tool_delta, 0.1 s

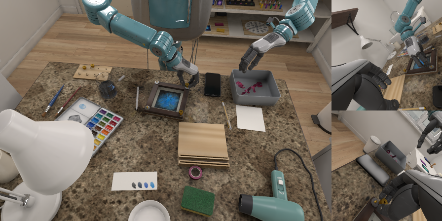R 90 608 605, 0 100 -1, 99 0 -12, 9, tips 15 34 124, 24 57 125, 6 60 125. L 300 486 566, -29 94 -18, 78 34 52, 36, tips 14 -21 124, 21 -72 126, 4 -72 125. Base. Camera 672, 0 80 60, 100 0 0

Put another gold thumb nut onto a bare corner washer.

R508502503500500500491t501510498i498496498m500494498 L500500500500500500501t500500500m500500500 B500500500
